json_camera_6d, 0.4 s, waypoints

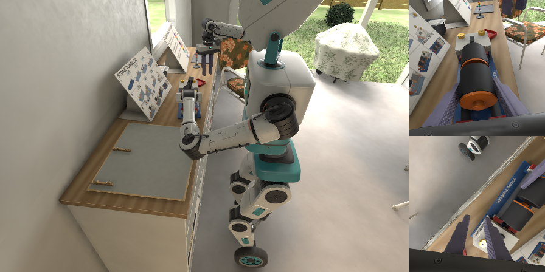R 16 -375 1343, -2 77 64, -87 29 -39, 32. L -88 -206 1288, -7 -9 99, 100 -3 6, 69. Base. Camera 750, 2 -77 -64
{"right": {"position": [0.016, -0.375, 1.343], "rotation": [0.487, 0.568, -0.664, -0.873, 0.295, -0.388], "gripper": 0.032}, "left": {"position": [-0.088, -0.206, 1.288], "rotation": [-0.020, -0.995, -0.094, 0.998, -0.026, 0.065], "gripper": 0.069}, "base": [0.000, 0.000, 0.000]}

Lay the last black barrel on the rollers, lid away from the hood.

{"right": {"position": [0.016, -0.375, 1.343], "rotation": [0.487, 0.568, -0.664, -0.873, 0.295, -0.388], "gripper": 0.032}, "left": {"position": [-0.087, -0.202, 1.291], "rotation": [-0.019, -0.995, -0.095, 0.998, -0.026, 0.066], "gripper": 0.057}, "base": [0.000, 0.000, 0.000]}
